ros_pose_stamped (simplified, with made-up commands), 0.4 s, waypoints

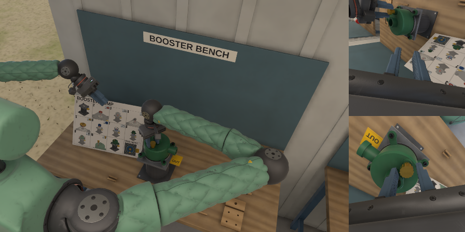R 587 -175 1028, -1 0 -100, -79 61 0, 36. L 635 92 1153, 1 -73 -69, 6 69 -73, 24. Base. Camera -151 -510 1997, 68 22 -70, 34 -94 4
right_pose: {position: {x: 0.5875, y: -0.1749, z: 1.0280}, orientation: {x: 0.441, y: -0.897, z: 0.001, w: 0.004}}
right_gripper: {position: 0.0363}
left_pose: {position: {x: 0.6347, y: 0.0920, z: 1.1529}, orientation: {x: 0.024, y: 0.918, z: -0.396, w: 0.018}}
left_gripper: {position: 0.0235}
base: {forward: 0.0000, left: 0.0000, turn_left: 0.000}

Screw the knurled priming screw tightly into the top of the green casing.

right_pose: {position: {x: 0.5881, y: -0.1747, z: 1.0291}, orientation: {x: 0.770, y: -0.639, z: -0.001, w: 0.002}}
left_pose: {position: {x: 0.6353, y: 0.0920, z: 1.1536}, orientation: {x: 0.024, y: 0.918, z: -0.396, w: 0.017}}
